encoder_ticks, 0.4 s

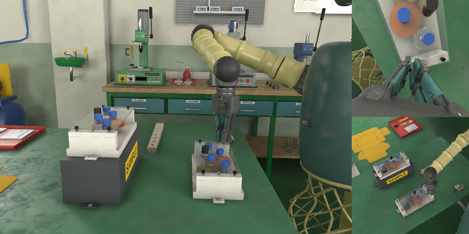R joints 113 28 76 127 106 76 -134, 507 32 945, -1 0 -100, 75 -66 0, 9. Torso joints 551. Base. Camera 761 1029 1271, -9 -97 -25, -100 8 2
3339,2371,2917,3494,3253,2918,522,9,551,0,0,2048

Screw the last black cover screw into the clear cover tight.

3358,2370,2896,3492,3263,2898,725,0,551,0,0,2048
